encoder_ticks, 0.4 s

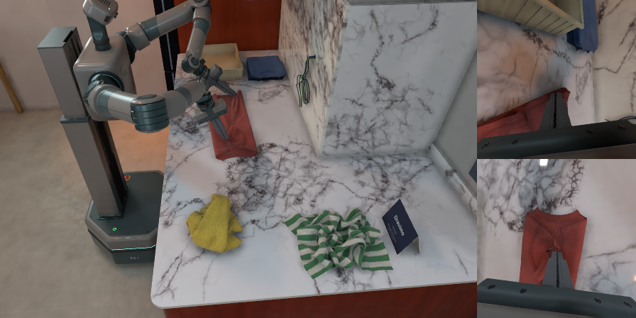R joints 123 53 -124 133 -102 66 -13, 539 -261 34, 37 3 -93, -93 -7 -37, 2. L joints 111 23 -121 135 44 -85 36, 593 105 22, 74 6 -67, 67 5 74, 2. Torso joints 598. Base. Camera 516 -1455 959, 5 75 -66, 100 -7 -1
3450,2653,639,3565,885,2798,1895,2,3313,2306,667,3585,2554,1083,2456,2,598,0,0,2048

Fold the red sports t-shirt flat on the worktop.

3478,2662,650,3581,917,2815,1890,18,3337,2305,681,3612,2588,1072,2466,18,598,0,0,2048
